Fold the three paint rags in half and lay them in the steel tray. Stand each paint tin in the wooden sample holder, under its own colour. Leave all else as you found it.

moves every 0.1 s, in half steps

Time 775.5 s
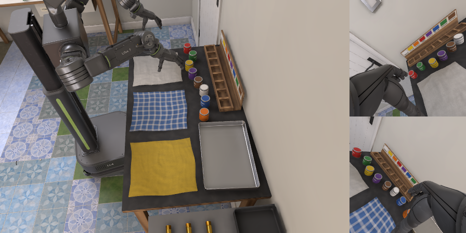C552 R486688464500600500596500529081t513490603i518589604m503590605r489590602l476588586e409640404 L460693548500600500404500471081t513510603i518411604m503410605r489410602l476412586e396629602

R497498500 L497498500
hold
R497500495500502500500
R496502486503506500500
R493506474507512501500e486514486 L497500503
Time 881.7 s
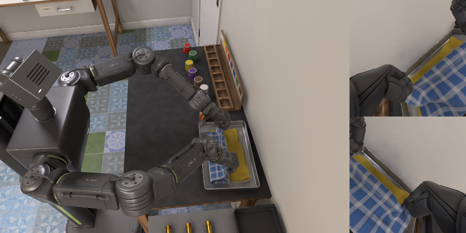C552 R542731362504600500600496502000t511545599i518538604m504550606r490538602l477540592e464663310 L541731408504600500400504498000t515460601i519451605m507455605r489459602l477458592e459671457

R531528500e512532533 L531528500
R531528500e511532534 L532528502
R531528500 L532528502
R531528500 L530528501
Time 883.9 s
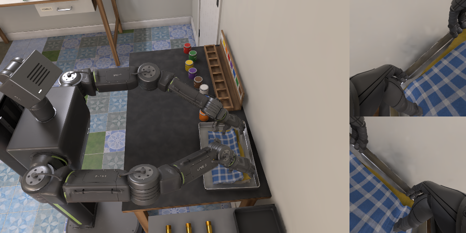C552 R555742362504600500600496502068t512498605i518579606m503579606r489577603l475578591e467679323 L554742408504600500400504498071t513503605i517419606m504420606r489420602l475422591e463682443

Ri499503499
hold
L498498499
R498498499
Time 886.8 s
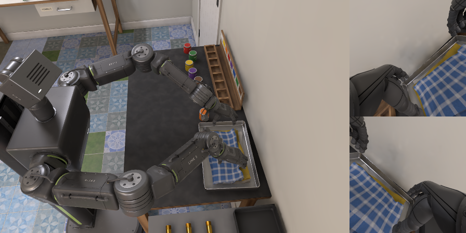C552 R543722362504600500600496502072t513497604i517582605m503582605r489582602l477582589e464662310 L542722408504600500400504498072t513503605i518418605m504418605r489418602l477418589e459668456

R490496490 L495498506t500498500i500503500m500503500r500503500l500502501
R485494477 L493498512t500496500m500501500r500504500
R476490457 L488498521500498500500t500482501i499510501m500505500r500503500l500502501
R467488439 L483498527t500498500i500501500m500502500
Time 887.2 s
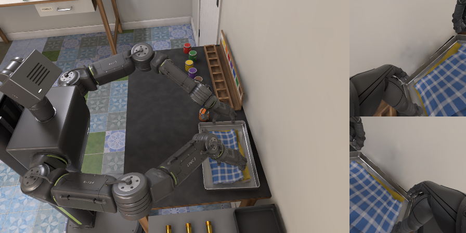C552 R542721360504600500600496502072t513497604i517582605m503582605r489582602l477582589e463661306 L542722409504600500400504498067t513500605i518421605m504420605r489421602l477419590e458668458

R454484424 L480500538501496498500t500490500i500507500m500505500e485492531
R446484415 L475500544t500507499i500496499m499500500
R440484409e451482406 L474500548500496497500i500497500m500499500
R435484408500498500500e445480409 L471502551500498497500
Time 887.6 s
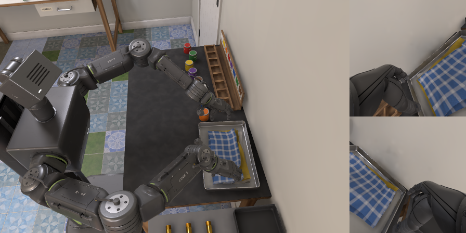C552 R534719346505600500600495502072t513497604i517582605m503582605r489582602l477582589e457658292 L538722416505600500400505496061t513496605i518423605m503423605r489421602l477420590e455666464

R431484410 L470504550500498497500
R429484413 L470504550500498497500
R426486414 L471504548
R423486417 L471506548500496497500
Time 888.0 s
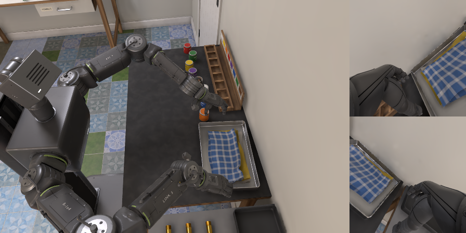C552 R525717334505600500600495503072t513497604i517582605m503582605r489582602l477582589e446656277 L534723423507600500400507495065t513499605i518422606m504422605r489421602l477420590e451667472

R421488417500500500500 L471512548
R418488420 L468518549
R419490426 L469526547501498498500
R419490431e416520439 L470528543501498498500
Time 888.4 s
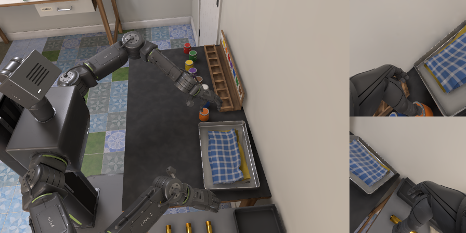C552 R511715319506600501600494503072t513497604i517582605m503582605r489582602l477582589e433659264 L529726432508600500401508493065t513499605i518422606m504422605r489421602l477420590e446668479

R427492441e422522450 L474528538
R437494451e432530457 L478526534
R451496465e448532468 L483520525500498500500
R465496474e464528478 L486514517
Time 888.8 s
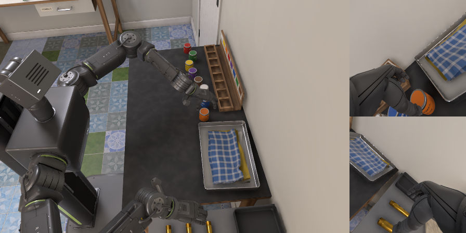C552 R500714310506600501600494503072t513497604i517582605m503582605r489582602l477582589e420664256 L526730438509600501401509492065t513499605i518422606m504422605r489421602l477420590e442670484

R479498485 L491508511
R488498493 L495504506
hold
hold
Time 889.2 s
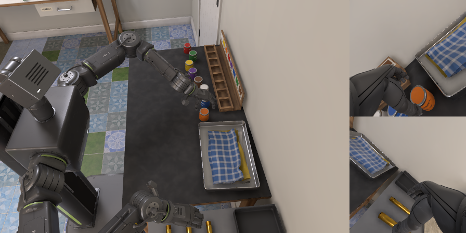C552 R498714308505600500600495503072t513497604i517582605m503582605r489582602l477582589e418666254 L525731439508600501401509492065t513499605i518422606m504422605r489421602l477420590e441671485

hold
L497506500
L497514500
L497528500
L496538499
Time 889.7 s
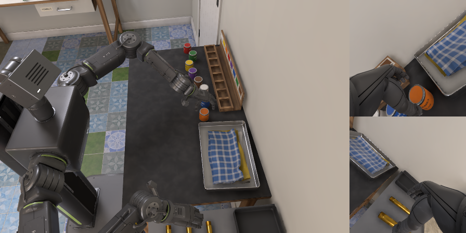C552 R498713308505600500600495503072t513497604i517582605m503582605r489582602l477582589e418666254 L525733439508600501401508492065t513499605i518422606m504422605r489421602l477420590e442672484

L496540499e509514492
L496540499501502498500
L497532500
L497524500
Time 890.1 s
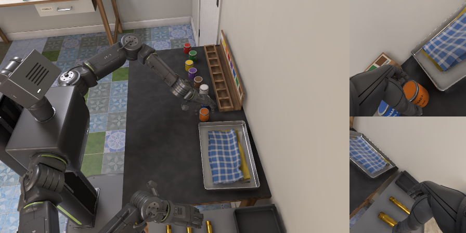C552 R498713308505600500600495503072t513497604i517582605m503582605r489582602l477582589e418666254 L525740439509600501401509492065t513499605i518422606m504422605r489421602l477420590e442674484

hold
hold
hold
hold
Lt500498500i500502500m500503500r500503500l500502501
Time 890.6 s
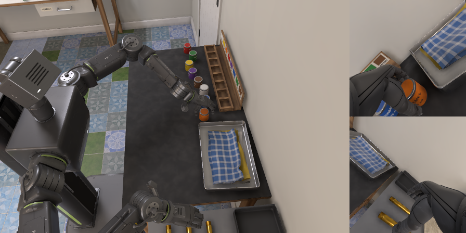C552 R498713308505600500600495503072t513497604i517582605m503582605r489582602l477582589e418666254 L525742439509600501401509493065t513499605i518422606m504422605r489421602l477420590e443675484

Lt500492500i500507500m500509500r500508500l500508502
Lt500489500i500511500m500512500r500512500l500511502
Lt500489500i500511500m500510500r500511500l500507501
Lt500497500i500504500m500505500r500505500l500504500
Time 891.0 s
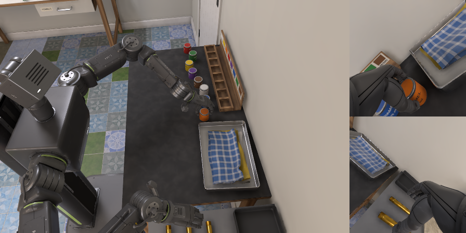C552 R498713308505600500600495503072t513497604i517582605m503582605r489582602l477582589e418666254 L524742439509600501401509493043t513489605i518433606m504434605r489433602l477430592e443675484

Lt500501500m499500500r500504500l500504500
Lt501485498i500507499m500503499r500504500l500505500
Lt502468491i500517496m500509498r500501500l500501500
Lt504459485i499523494m501512497r500503500l500503500
L498498499t503468490i499520496m500510498
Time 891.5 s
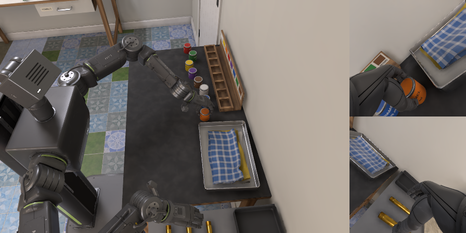C552 R498714308505600500600495503072t513497604i517582605m503582605r489582602l477582589e418666254 L525742439509600501401509493038t513485604i518433605m503435605r489436602l477434592e443675484

Lt502475493i499518497r500505500l500506500
Lt502483496i499514498m500508499
Lt501488498i500511499m501506499
Lt500495499i500507499m501504499
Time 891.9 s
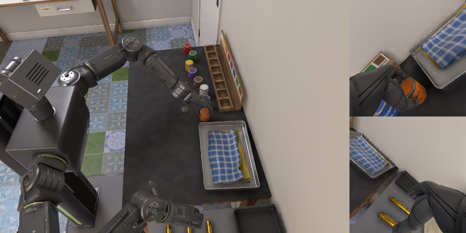C552 R498713308505600500600495503072t513497604i517582605m503582605r489582602l477582589e418666254 L525742438509600501401509493039t513485604i518433605m503435605r489441602l477440592e443675483

Lt500497500i500506500m501503500
L497494500t500497500i499505500
L497486500m500502500
L497470500
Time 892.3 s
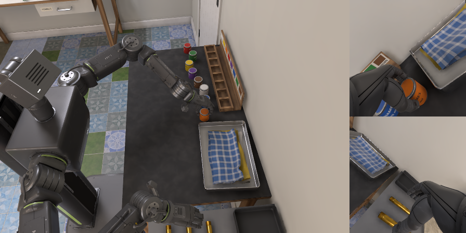C552 R498714308505600500600495503072t513497604i517582605m503582605r489582602l477582589e418666254 L525741438509600501401509493041t513489605i518434606m503436605r489441602l477440592e443675484

L497454500t501495500m500501500
L497440500t501496500i500503500
L499430502i500503499
L499430502t500495499e492468504
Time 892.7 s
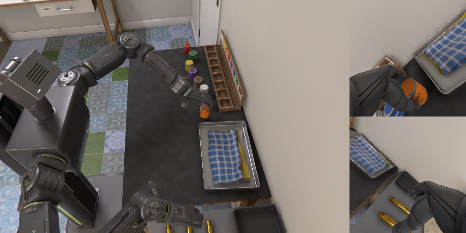C552 R498713308505600500600495503072t513497604i517582605m503582605r489582602l477582589e418666254 L524733438509600501401509493041t513489605i518434606m503436606r489441602l477440592e441671485

L499434502e494468501
L497446500t500492499i500504499
L497460500t500491499i500505500m500502499
L497472500t500491499
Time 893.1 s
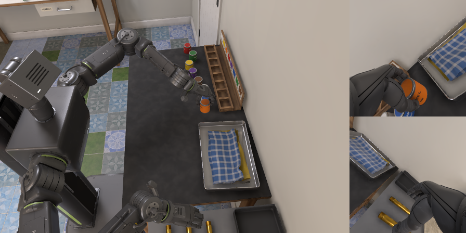C552 R498713308505600500600495503072t513497604i517582605m503582605r489582602l477582589e418666254 L525724438509600501401509493041t513488604i518434605m503436606r489441602l477440592e440667485

hold
Li499506499
hold
Lt501493500i499505500
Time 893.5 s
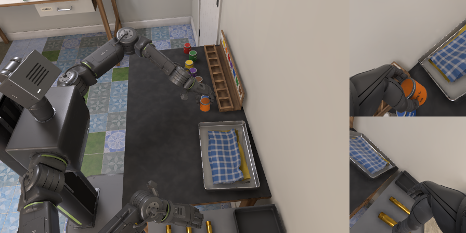C552 R498713308505600500600495503072t513497604i517582605m503582605r489582602l477582589e418666254 L525722438509600501401509493040t513488604i518434605m503436605r489441602l477440592e440666485

Lt501494500
Lt501493500
Lt500494499 B501506501
Lt500495499i500504499 B502518502
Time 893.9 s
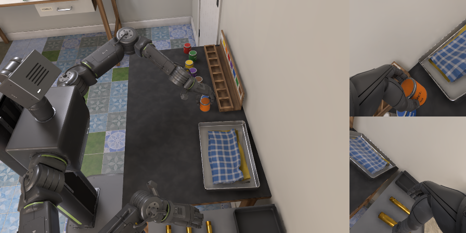C552 R498714309505600501600495503072t513497604i517582605m503582605r489582602l477582589e418666255 L524722439509600501401509492041t513488605i517434606m503436605r489441602l477440592e440666486

R499498504498500499500 Lt500496499i500503499m500501500 B504531503
Lt500496500 B506541504
Lt500493500i500504500 B507550505
Lt500490499i500506499m500502499 B507558506
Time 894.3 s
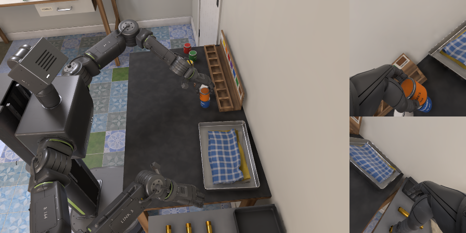C552 R501714327506600500600494504072t513497604i517582605m503582605r489582602l477582589e421666272 L526722458509600501401509491041t513489605i518434605m503436605r489441602l477440592e440666504

Lt500489499m500503499 B508563507
Lt500491499 B508564507
Lt500493500i500505500m501502500 B508563507
B508560506
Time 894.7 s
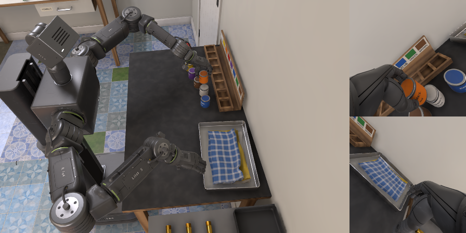C552 R504714354506600500600494506072t513497604i517582605m503582605r489582602l477582589e426666301 L526722485509600501401509490040t513488605i518434605m503436605r489441602l477440592e440666532

B507554506
Lt501494499i499504499 B506546505
Lt501495499 B505536504
Lt501496499i499503499m500501499 B503525502
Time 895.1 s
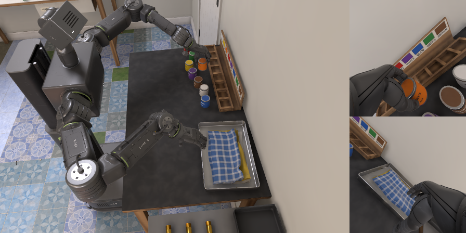C552 R506713380506600500600494507072t513497604i517582605m503582605r489582602l477582589e429666322 L527722512509600501401509488041t513489605i518434605m504436605r489441602l477440592e440666554

Li500503500m500501500 B501512501
Lt500492500i500504500
Lt500488499i500507500m500503500
Li500507499
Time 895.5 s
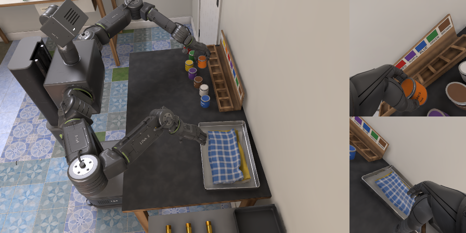C552 R507714383506600500600494508072t513497604i517582605m503582605r489582602l477582589e429666325 L527722515509600501401509488041t513488605i518434606m503436605r489441602l477440592e440666557

Lt500491499i500506499
Lt501494499i499505499m500502499
Lt501495499i499504499
R497498500 Lt501496500i499503500
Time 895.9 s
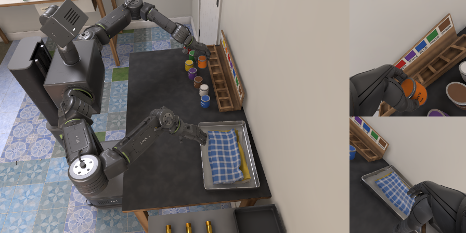C552 R507714383506600500600494508072t513497604i517582605m503582605r489582602l477582589e429666325 L527722515509600501401509488041t513489605i518434605m503436605r489441602l477440592e440666557

Lt500494500i500504500m500501500
Lt500491499i500505500m500502500
Lt500490499i500506500
Lt500492499i500505499
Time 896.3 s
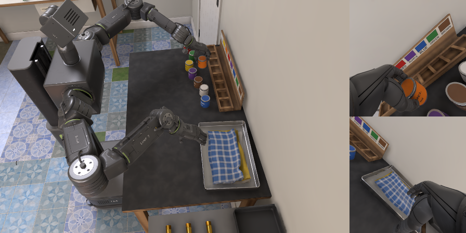C552 R507714383506600500600494508072t513497604i517582605m503582605r489582602l477582589e429666325 L527722514509600502401509488040t513488605i518434606m503436605r489441602l477440592e440666557

Lt500495499i500505499
Lt500496499i500504499
L500498503t500491499i499506499
L505498509t501480497i499510499m500505499
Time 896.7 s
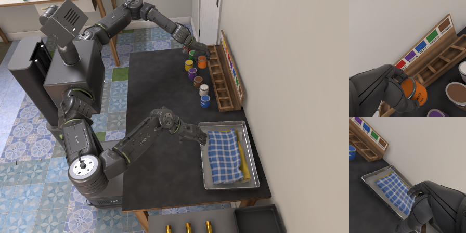C552 R507714383506600500600494508072t513497604i517582605m503582605r489582602l477582589e429666325 L527722514509600502401509488041t513489604i518435605m503436605r489441602l477440592e440666557

L513498519500502500500t502469492i499516497m501508498
L522500531t503467490i500519496m501509497
L533500542500504500500t503469491m501510497r500501500l500501500
L542504553500504500500t502473492i499519496
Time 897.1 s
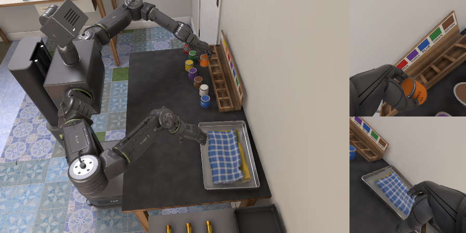C552 R507714383506600500600494508072t513497604i517582605m503582605r489582602l477582589e429666325 L530722519509600502401509489038t513486604i519434606m503436605r489442602l477440592e440667557

L547508559498506499500t502476494i499516497m500509498
L549514563t502480496i499514498m500508498r500501500
L549518563500504500500t501484497i499512498m500507498
L548522562t501487498i499510499m500506499
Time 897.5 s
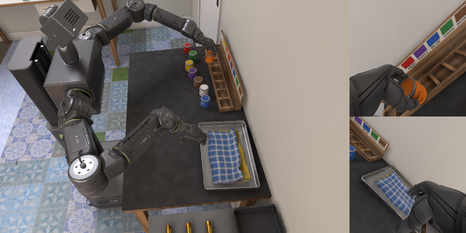C552 R507714383506600500600494508072t513497604i517582605m503582605r489582602l477582589e429666325 L538725528508600500401508492039t513486605i518434606m503436605r490443602l477441592e442670555

L543528555501502498500t501489499i499509499m500505499
L534534543t501488498i499510499
L524534530t501485497i499510498
L513532519t501483497i500510498
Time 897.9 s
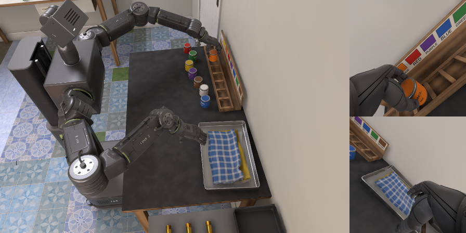C552 R507714383506600500600494508072t513497604i517582605m503582605r489582602l477582589e429666325 L544729535508600501401508493039t513488605i517435606m503437605r490443602l477441592e446674552

L506524512t501481496i500512498m501506498e512510489
Lt501478496i500513498
L500504503t501478495i499514498m501507498
hold
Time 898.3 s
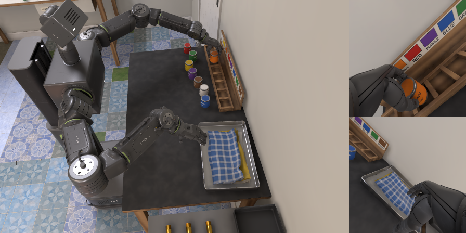C552 R507713383506600500600494508072t513497604i517582605m503582605r489582602l477582589e429666325 L546733537509600501401509493039t513487605i518434606m503437605r490443602l477441592e447675551

hold
Lt501480496i499513498
hold
L496502499t501481496m500506498
L496506499t501482497i500512498
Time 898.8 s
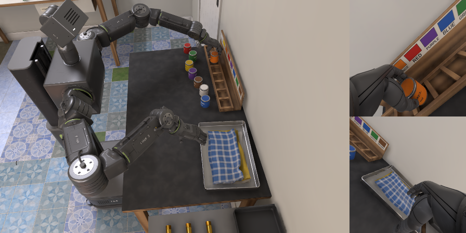C552 R507714383506600500600494508072t513497604i517582605m503582605r489582602l477582589e429666325 L546733537509600501401509493039t513487605i517434606m503437605r490443602l477441592e447675551

L494510501
L496512502
L497512500
L497514500
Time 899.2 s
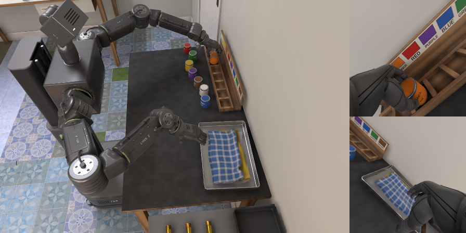C552 R507713383506600500600494508072t513497604i517582605m503582605r489582602l477582589e429666325 L546736538509600501401509493039t513487605i518435606m503437605r490443602l477441592e447676551

L496512499
L497512500
L497510500
L497508500
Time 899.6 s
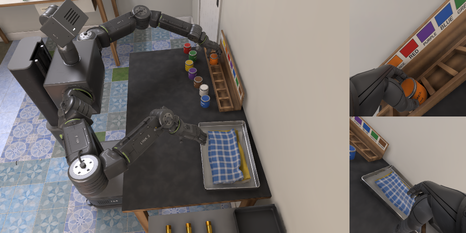C552 R507713383506600500600494508072t513497604i517582605m503582605r489582602l477582589e429666325 L546738538509600501401509492039t513487605i518435606m503437605r490443602l477441592e447677551

L497506500
L497506500
hold
L497504500
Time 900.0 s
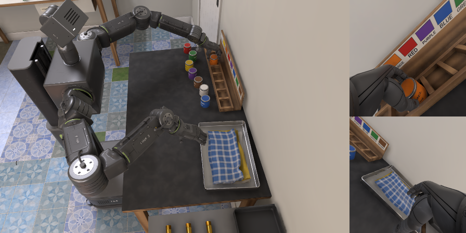C552 R507714383506600500600494508072t513497604i517582605m503582605r489582602l477582589e429666325 L546739538509600501401509493039t513487605i518435606m503437605r490443602l477441592e447678551

L497504500
hold
hold
L498502499t501483497i499511498m501505499
Lt500492499i500505499m500502499
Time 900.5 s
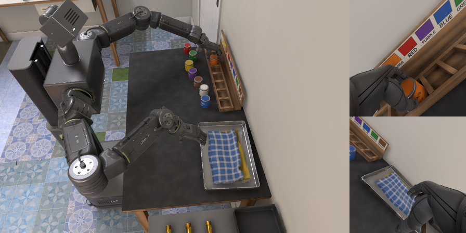C552 R507713383506600500600494508072t513497604i517582605m503582605r489582602l477582589e429666325 L546739538509600501401509492039t513487605i518434606m503437605r490443602l477441592e447678551

Lt500501500i500499500m499500500
L497502500m500499500r500499500l500499500
Lt501502500i500499500m500499500r500498500l500498500
Lt501502500i500498500m500498500r500497500l500496500
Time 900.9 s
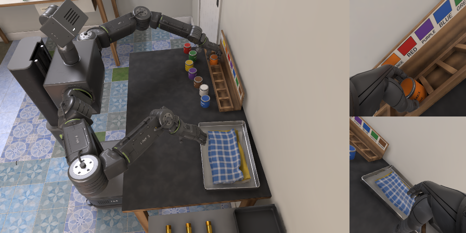C552 R507714383506600500600494508072t513497604i517582605m503582605r489582602l477582589e429666325 L546740538509600501401509492043t512489605i518432606m503435605r490442602l477440592e447678551

Lt500504500i500496500m500496500r500495500l500495500
Lt500508500i500492500m500491500r500485500l500486500
Lt500510500i500491500m501489500r500483500l500483498
Lt500507500r500486500
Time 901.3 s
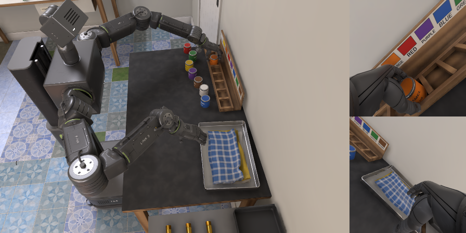C552 R507713383506600500600494508072t513497604i517582605m503582605r489582602l477582589e429666325 L546740538509600501401509493058t513496605i518425606m503427605r489429603l477426592e447678551

hold
hold
hold
hold
L497486500
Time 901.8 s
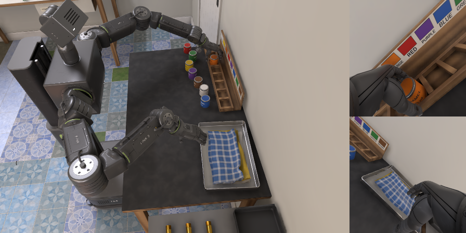C552 R507713383506600500600494508072t513497604i517582605m503582605r489582602l477582589e429666325 L546740538509600501401509492065t513500605i518422606m503423605r489422602l477421590e447678551

L496474499
L494454498t500499500
L487440497
L465436492
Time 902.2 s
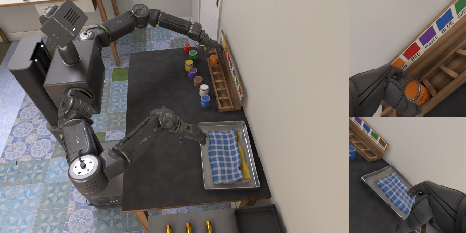C552 R507714383506600500600494508072t513497604i517582605m503582605r489582602l477582589e429666325 L545733537509600501401509492064t513499605i518422606m503423605r489422602l477421590e446676552

L442440489e457464540
L419454485e441466550
L406470483499500502500e434476552
L399486482e430486551
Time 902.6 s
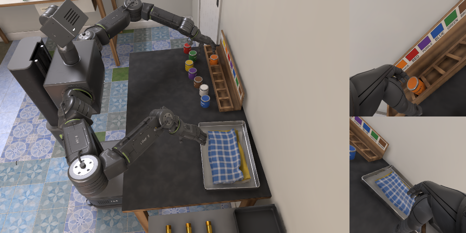C552 R507714383506600500600494508072t513497604i517582605m503582605r489582602l477582589e429666325 L535726535509600501401509492064t513499605i518422606m503423605r489422602l477421590e437670559

L397498481e435496545
L397512481e435506542
L400524480e440510536
L413540483
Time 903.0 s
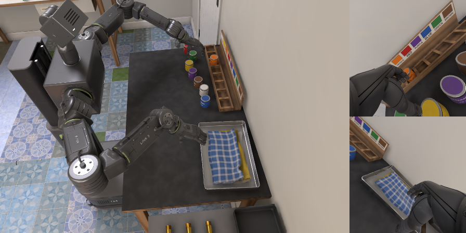C552 R507713383506600500600494508072t513497604i517582605m503582605r489582602l477582589e429666325 L517728532509600501401509492064t513499605i518422606m503423605r489422602l477421590e426671567

L430556487
L454564491
L472562493
L485550496
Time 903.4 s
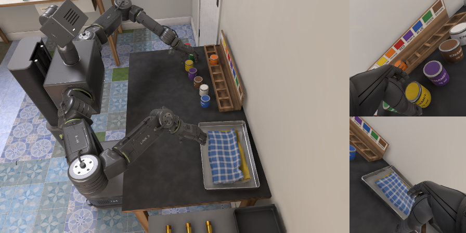C552 R507713383506600500600494508072t513497604i517582605m503582605r489582602l477582589e429666325 L510738530509600501401509492064t513499605i518422606m503423605r489422602l477421590e422674569

L493538499
L496522499
hold
hold
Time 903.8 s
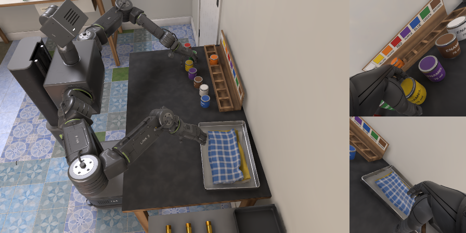C552 R507713383506600500600494508072t513497604i517582605m503582605r489582602l477582589e429666325 L509741530508600501401508492064t513499605i518422606m503423605r489422602l477421590e422676569

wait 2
Lt500495500i500504500m500506500r500505500l500505502
Lt500489500i500510500m500511500r500510500l500511502
Lt500489500i500511500m500512500r500511500l500512501
Lt500489500i500511500m500507500r500510500l500510500
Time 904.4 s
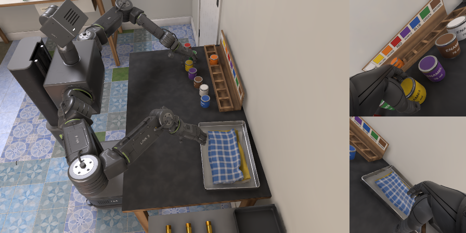C552 R507713383506600500600494508072t513497604i517582605m503582605r489582602l477582589e429666325 L509741530508600501401508492047t513490605i518430606m503432605r489431602l477431592e422676569

Lt500497500i500504500m500505500r500505500l500503499
Lt500501500i499500500m500501500r500505500l500503500
Lt501484497i499508498m500504499
Lt503467491i499517497m500508498
